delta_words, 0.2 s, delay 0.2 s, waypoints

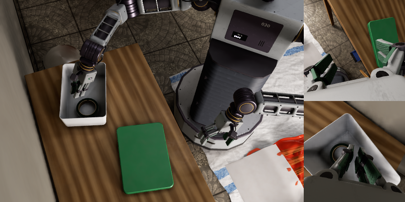R -255 1239 729, -33 90 -28, -64 0 77, 15. L 311 1209 500, -32 90 -30, -92 -37 -14, 112. Camera 1362, 5 87 49, 100 -5 0

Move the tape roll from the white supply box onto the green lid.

R right 4 down 11 away 1 open 33 L left 1 tipaway 1
